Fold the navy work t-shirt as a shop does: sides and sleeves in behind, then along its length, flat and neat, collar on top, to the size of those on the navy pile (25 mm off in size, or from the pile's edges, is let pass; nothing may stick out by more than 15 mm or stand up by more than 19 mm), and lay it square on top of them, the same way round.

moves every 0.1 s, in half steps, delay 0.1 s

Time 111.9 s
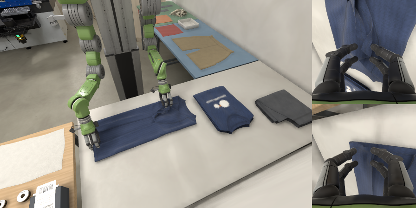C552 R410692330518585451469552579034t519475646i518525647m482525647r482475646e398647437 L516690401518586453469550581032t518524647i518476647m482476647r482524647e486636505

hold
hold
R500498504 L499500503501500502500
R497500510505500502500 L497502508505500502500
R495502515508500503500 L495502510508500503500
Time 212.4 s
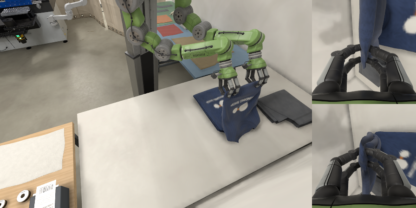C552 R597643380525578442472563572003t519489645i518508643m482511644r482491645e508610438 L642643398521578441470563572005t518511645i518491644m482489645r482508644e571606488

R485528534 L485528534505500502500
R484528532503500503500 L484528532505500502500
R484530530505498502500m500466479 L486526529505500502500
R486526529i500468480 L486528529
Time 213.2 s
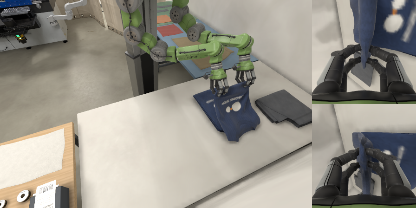C552 R592655392523582447471558576003t519489645i518508643m482511644r482491644e502615442 L636655411520581445469558575004t518511645i518491644m482489645r482509644e565612495

R488520524503500503500 L488522524504500500500
R489520521503500503500 L489520521504500500500
R489520521503498503500 L489518521504500500500
R489518521503498503500 L490516519504500500500
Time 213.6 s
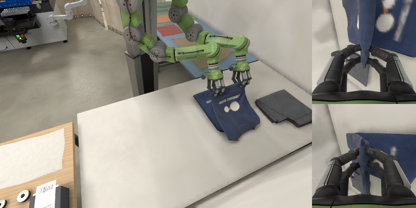C552 R590660397521583448470556577003t519489645i518508643m482511644r482491644e500616444 L635660415519583447469556577004t518511645i518491644m482489645r482509644e563613498

R490516519503500503500 L490516519504498500500
R491514516503500503500 L491514516
R492512514 L493512516503500501500
R493506509 L495508510
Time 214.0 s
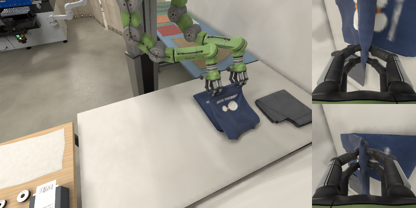C552 R588663401520584450469554578003t519489645i518508643m482511644r482491644e500616444 L633663419519584450469554578004t518511645i518491644m482489645r482509644e561614499

hold
R498498501
hold
hold
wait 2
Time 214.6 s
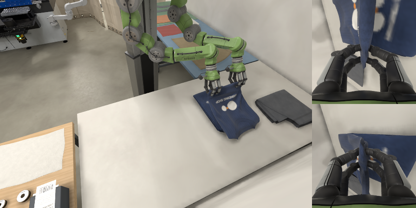C552 R588665402520585450469553579003t519489645i518508643m482511644r482491644e499617445 L633665420519585450469553579004t518511645i518491644m482489645r482509644e561614500

R498496501 L497496499
hold
hold
hold
L498498501
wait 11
R495504504502500499500 L496502506
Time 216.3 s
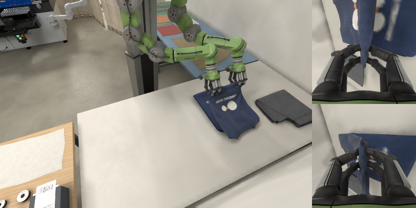C552 R588664402520585450469553579003t519489645i518508643m482511644r482491644e499617445 L633664420519585450469553579004t518511645i518491644m482489645r482509644e561614500

R493508509 L495508508502498499500
R492512512 L492510512
R492512514 L491512514
R491514514503500501500 L491514516
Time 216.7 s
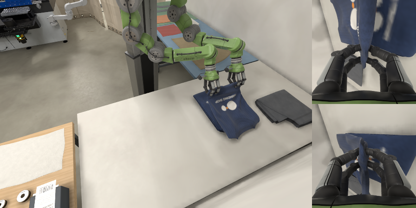C552 R587667404520585451469553579003t519489645i518508643m482511644r482491644e498618445 L632667422519585451468553579004t518511645i518491644m482489645r482509644e559615501

R489516517 L491516516
R488518518 L490516519503500501500
R488520520 L490518519
R489520521503498501500 L490520519
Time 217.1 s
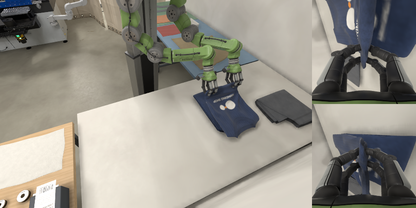C552 R585671408519586452469552580003t519489645i518508643m482511644r482491644e496619446 L630671426519586452468551580004t518511645i518491644m482489645r482509644e558617503

R489520521 L489520521502500499500
R489520521503500501500 L488520524
R489522521 L488522524503500501500
R489522521503500501500 L489522521
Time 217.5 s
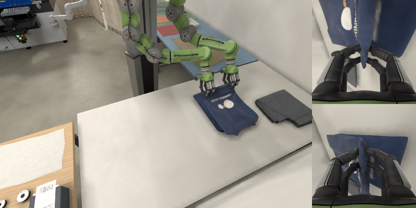C552 R584675412519586453468550580003t519489645i518508644m482511645r482491644e495620447 L629675430519586453468551580004t518511645i518491644m482489645r482509644e555618505

R489522521 L489522521503498501500
R490522523503500501500 L489520521
R487522522 L489520521503500501500
R489520521503498501500 L490520523
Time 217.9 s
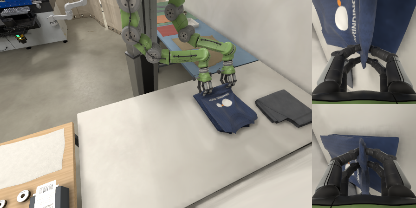C552 R582680417518587454468549581003t519489645i518508644m482511645r482492644e493621448 L627680435518587454468549581004t518511645i518491644m482489645r482509644e553619508

R488518520 L491518521503500501500
R490516519 L490516519
R490516519503500501500 L489516517
R491514516 L491514516
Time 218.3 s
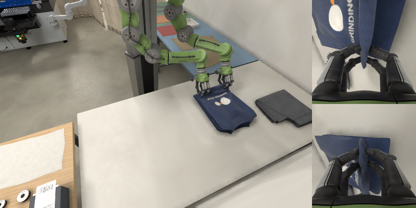C552 R580684421518588456468548582003t519489645i518508644m482511645r482492644e492622449 L625684439518588455468548581004t518512645i518491644m482489645r482509644e551620510

R492514514 L493514516503500501500
R492512514 L492512514
R494510511i500467479 L494508511
R494504507 L497504508
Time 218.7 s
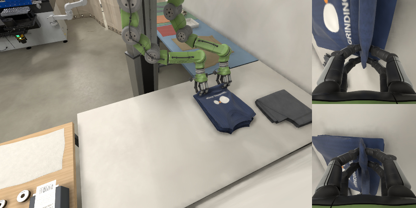C552 R579687423518588456468547582003t519489645i518508644m482512645r482492644e492623450 L624687441517588456467547582004t518512645i518491644m482489645r482509644e549621511

L497500503
hold
R498500501
hold
R498500501503500501500t499524487i500470482m500468481r500531481 Lt501476487i500531482m500533480r500469481
Rt499521489i500474485m500472484r500527484 Lt501478489i500528484m500530483r500472484
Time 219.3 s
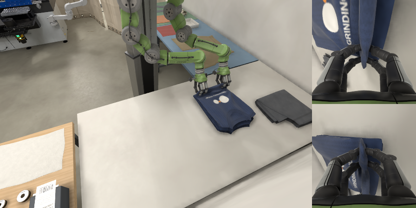C552 R579687424518588456468547582003t519489645i518508644m482512645r482492644e491623450 L624687442517588456467547582004t518512645i518491644m482489645r482509644e549621511

Rt499519490i500476487m500474486r500525486 Lt501479489i500526485m500528484r500474485
Rt499514494i500482492m500480491r500518491 Lt501485493i500519491m500522489r500480490
Rt499503499i500497499m500494498r500504499 Lt501496498i500504499m500506497r500496498
Rt499493501i500508502m500505501r500491502 Lt500505501i500492502m500494501r500508502
R497500503t500494501i500508502m500505501r500492502 L496498501t500505501i500491503m500494502r500508502
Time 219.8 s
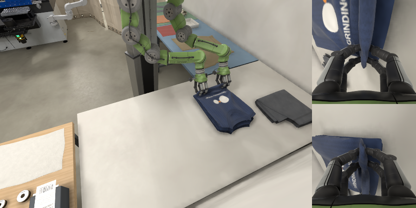C552 R579687424517589457467546582007t518487646i518511645m482513646r482489645e492622450 L624687442517588456467547582009t518514646i518489645m482487645r482512645e549621511

R496498506t500489501i500513502m500510501r500487501 L495498504t500510501i500487502m500489502r500512502
R496498506t500495501i500507501m500505501r500492501 L496498506t500506500i500492501m500493501r500508501
R494496507t500494500i500508500m500507500r500492500 L495498508502498499500t500507500i500493500m500492500r500507500
R495498508502500499500t500498500i500502500m500502500r500498500 L495496508t500501500i500498500m500498500r500502500
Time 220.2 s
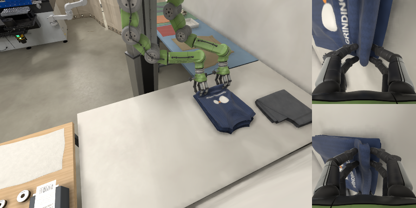C552 R579687425517589457467546582027t518478647i518521647m482521647r482478647e491623450 L624687443518588457467547582029t518523647i518478647m482478647r482523647e548621512

R495498510503500501500t500495500i500505500m500506500r500495500 L493496509503500501500t500504500i500496500m500496500r500504500
R494496511505500502500t500498500i500502500m500503500r500498500 L493496509505500502500t500502500
R494496513505500502500t500495500i500506500m500506500r500494500 L494498511505500502500t500505500i500495500m500495500r500505500
R492496514505500502500t500498500i500502500m500502500r500498500 L492498514507500502500t500502500i500498500m500498500r500502500
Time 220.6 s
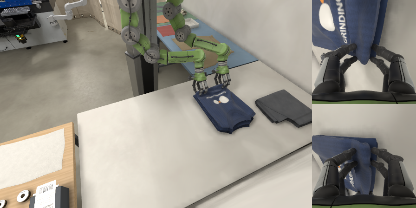C552 R578687427516590460467543584035t518474647i518526647m482526647r482474647e491622450 L623687445517590459466544583036t518526647i518474647m482474647r482526647e548621512

R491498516508500503500t500495500i500505500m500505500r500495500 L492496518508500503500t500505500i500495500m500495500r500505500
R490498519510500503500t500498500i500502500m500502500r500498500 L490496519508500503500t500502500i500498500m500498500r500502500
R488498520510500505500t500495500i500506500m500505500r500495500 L490496519510500505500t500505500i500495500m500495500r500505500
R488496520513500506500t500498500i500502500m500502500r500498500 L488496520513500506500t500502500i500498500m500498500r500502500
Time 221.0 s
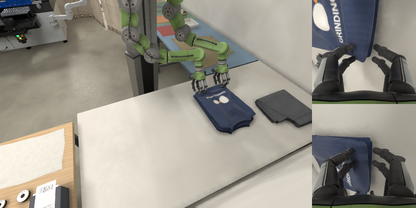C552 R576687431514593465466537586044t518470647i518530647m482530647r482470647e491622450 L621687449514593465465538586044t518530647i518470647m482470647r482530647e547620512

R491494521515500505500t500495500i500505500m500505500r500495500 L490494519513500506500t500505500i500495500m500495500r500505500
R491492521515500505500t500498500i500502500m500502500r500498500 L489494521513500506500t500502500i500498500m500498500r500502500
R490492519513500506500t500495500i500505500m500505500r500495500 L488492520515500505500t500505500i500495500m500495500r500505500
R492488518513500506500t500498500i500502500m500502500r500498500 L490490519515500505500t500502500i500497500m500498500r500502500
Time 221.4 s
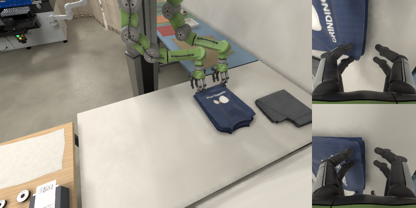C552 R574686436510596475464527589052t518466647i518534647m482533647r482467647e491621450 L619686454511596474464528589052t518534647i518467647m482466647r482534647e548618512

R491486516513500506500t500495500i500505500m500506500r500494500 L491486516515500505500t500505500i500494500m500495500r500505500
R492482514513500506500t500498500i500502500m500503500r500497500 L492482514513500506500t500502500i500497500m500497500r500503500
R494480511513500506500t500495500i500506500m500506500r500494500 L494480511513500506500t500505500i500495500m500494500r500506500
R495478508515500505500t500498500i500503500m500502500r500498500 L495478508513500506500t500502500i500498500m500497500r500503500
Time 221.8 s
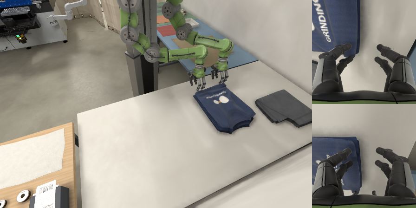C552 R573682439506599484464517592060t518462647i518537647m482538647r482462647e492620449 L618683457507598483463518591060t518538647i518462647m482462647r482538647e550617510

R494478507512500504500t500495500i500506500m500505500r500495500 L496478506513500506500t500505500i500495500m500495500r500505500
R495478504510500503500t500498500i500503500m500502500r500498500 L495478504510500505500t500502500i500497500m500498500r500502500
R496484501508500503500t500495500i500505500m500505500r500495500 L496480501508500503500t500504500i500495500m500495500r500505500
R498486501 L498484501t500503500
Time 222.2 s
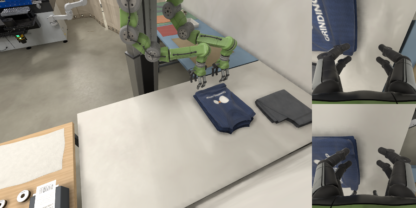C552 R573678440504600492463509593069t518458647i518542647m482542647r482458647e493619448 L617678458504600491462510592069t518542647i518458647m482458647r482542647e552614508

L498492501503500501500
L498496501
hold
hold
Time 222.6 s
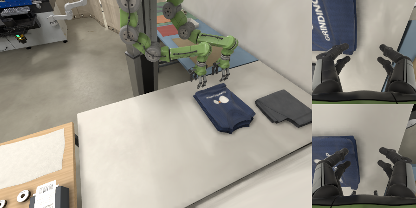C552 R573677440503600492463509593074t518455647i518545647m482544647r482455647e493618448 L617677458503600492462509592073t518545647i518456647m482455647r482545647e552614508

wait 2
R496494500500504500500t500499500i500501500m500501500r500499500 L498494501500506500500t500501500i500499500m500499500r500501500
R495490498502508499500t500498500i500502500m500503500r500497500 L500490500500512500500t500502500i500497500m500498500r500502500
R495488498502512499500 L499486498502516499500
R496486495501512502500t500498500i500503500m500503500r500497500 L499486498502518499500t500503500i500497500m500497500r500503500
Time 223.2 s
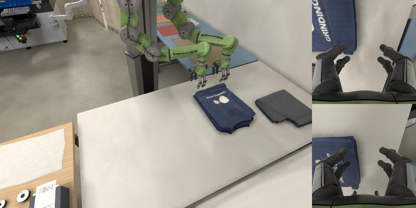C552 R572677440503600493466508594075t518454647i518545647m482545647r482455647e493618448 L618677458503600492466509594075t518546647i518455647m482455647r482545647e553614508

R496484495501514502500t500498500 L499486498502520499500
R495484498502514499500t500497500i500503500m500502500r500498500 L500484500502522499500t500503500i500498500m500497500r500503500
R495486498502516499500m500502500r500498500 L499484498500524500500i500498500
R494484496500518500500t500498500i500503500m500503500r500497500 L499482498500524500500t500502500i500497500m500497500r500503500
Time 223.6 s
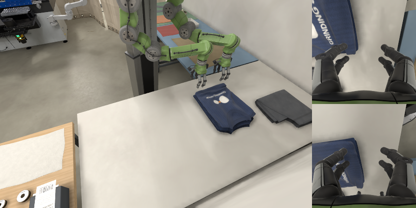C552 R572673439502600494477507597081t518451647i518548647m482548647r482452647e493617448 L618673458502600493483507598081t518549647i518452647m482452647r482548647e554613507

R496482495500518500500t500498500i500503500m500503500r500497500 L501482497501524497500t500502500i500497500m500497500r500503500
R496482495502518499500 L501480497501526497500t500502500
R497480493502518499500t500497500i500503500m500503500r500497500 L500480496502528499500t500503500i500497500m500497500r500503500
R495480493502520499500 L500482496502530499500
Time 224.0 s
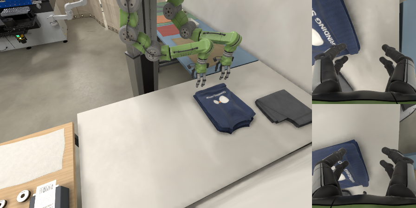C552 R571670438502600494490506599086t518449647i518551647m482551647r482449647e494617447 L618670457502600493501507600086t518551647i518449647m482449647r482551647e555612506

R495482493502522499500t500496500i500504500m500504500r500496500 L502482495502530499500t500504500i500496500m500496500r500504500
R497482493500522500500t500498500i500502500m500502500r500498500 L500482496502530499500t500502500i500498500m500498500r500502500
R496482491501522502500t500496500i500504500m500505500r500496500 L502482493502532499500t500504500i500495500m500496500r500504500
R496482491503522501500t500498500i500502500m500502500r500498500 L502482493502532499500t500502500i500498500m500498500r500502500
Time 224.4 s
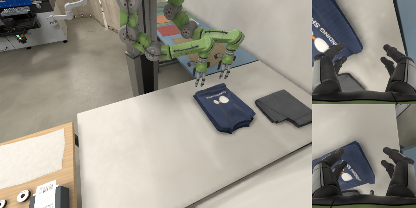C552 R571666437501600494506505600093t518446647i518554647m482554647r482446647e494616447 L619666456501600494524506597093t518555647i518446647m482446647r482554647e557611505

R496484491502522499500t500495500i500505500m500505500r500495500 L502482493502532499500t500504500i500495500m500495500r500505500
R498482490502522499500t500498500i500502500m500502500r500498500 L502482493502532499500t500502500i500498500m500498500r500502500
R498482490502522499500t500495500i500505500m500505500r500495500 L501482491502534499500t500505500i500495500m500495500r500505500
R498484490502522499500t500499500i500502500m500502500r500498500 L501482491502534499500t500502500i500498500m500498500r500502500
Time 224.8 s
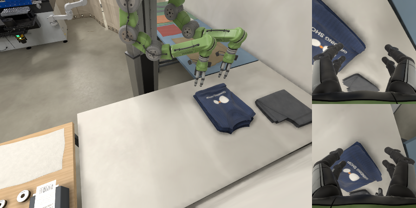C552 R571663435500600496522503598100t518442647i518558647m482558647r482442647e495615446 L620663454500600495546504589100t518558647i518442647m482442647r482558647e559610503

R498486490500522500500t500495500i500505500m500505500r500495500 L501484491502532499500t500505500i500495500m500495500r500505500
R500486489500524500500t500498500i500502500m500502500r500498500 L503484490502532499500t500502499i500498499m500498499r500502499
R500486489503522501500t500495500i500505500m500505500r500495500 L501486491502532499500t500505499i500495499m500495499r500505499
R500488489503522501500t500499500i500502500m500502500r500498500 L500488489502530499500t500502500i500498500m500498500r500502500
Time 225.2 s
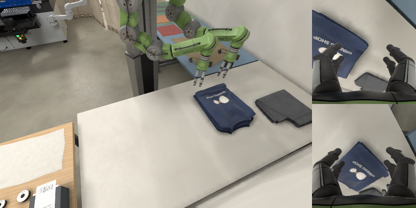C552 R571660432500600497538503592109t518437647i518562647m482562647r482438647e497614445 L621660452499600497566503575109t518563647i518438647m482438647r482562647e561609501

R500488489502520499500t500496500i500505500m500505500r500495500 L502488489502530499500t500504500i500495500m500495500r500505500
R500488489502520499500t500498500i500502500m500502500r500498500 L502488489502530499500t500500501i500499500m500499500r500501500
R499488487502520499500t500496500i500504500m500504500r500496500 L500488489501528497500t500504500i500496500m500496500r500504500
R500490489500520500500m500502500 L500490489501526497500t500501500i500499500m500499500r500501500
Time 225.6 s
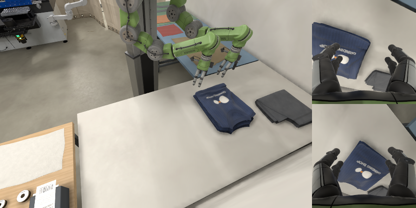C552 R572657430500600499552501586117t518433647i518566647m482567647r482434647e498613444 L622657450499600498581502558116t518566647i518434647m482434647r482566647e563608499

R500492489500518500500t500496500i500504500m500504500r500496500 L500490489502526499500t500504500i500495500m500495500r500505500
R500492489500516500500t500498500m500502500 L501492491502526499500t500501500i500498500m500498500r500502500
R501492491502516499500t500497500i500503500m500503500r500497500 L501494491500524500500t500504500i500496500m500496500r500504500
R501494491502516499500m500502500r500498500 L501492491500522500500t500502500i500499500m500499500r500501500
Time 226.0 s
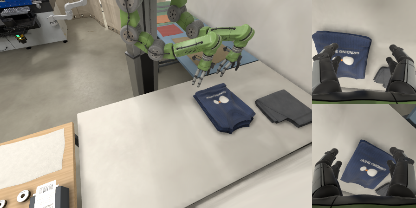C552 R572656428500600499562501578125t518429647i518571647m482571647r482429647e499613443 L622656448500600499591500542124t518570647i518430646m482430647r482570646e564607497

R501494491502514499500t500498500i500502500m500502500r500498500 L501492491502520499500t500503500i500497500m500497500r500503500
R501494491500512500500t500498500i500502500m500502500r500498500 L501494491501518497500
R502494493500512500500 L499494492499516498500t500502500i500498500m500498500r500502500
R500496496500510500500 L498496494500514500500
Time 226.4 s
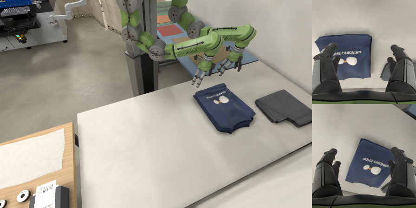C552 R573655426500600500570500571126t518426647i518574647m482574647r482426647e501612442 L623655446500600500596500528126t518573647i518426646m482427647r482573646e565607495

L499496496
R497498499
hold
hold
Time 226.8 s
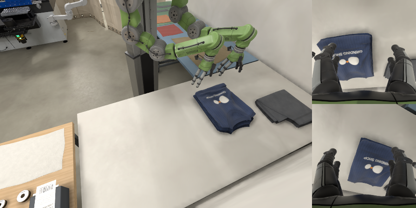C552 R573655425500600500572500569126t518426647i518574647m482574647r482426647e501612442 L623655445500600500597500524126t518574647i518426646m482426647r482574646e566607495

hold
hold
hold
hold
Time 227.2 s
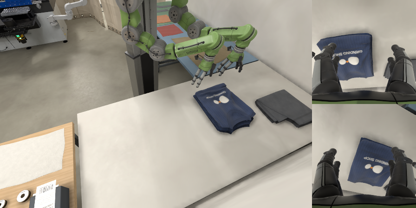C552 R573654425500600500572500569126t518426647i518574647m482574647r482426647e501612442 L623655445500600500597500524126t518574647i518426646m482426647r482574646e566607495

hold
hold
hold
hold
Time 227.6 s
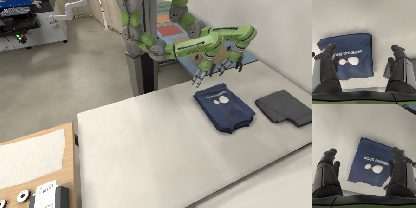C552 R573654425500600500572500569126t518426647i518574647m482574647r482426647e501612442 L623655445500600500597500524126t518574647i518426646m482426647r482574646e566607495

done
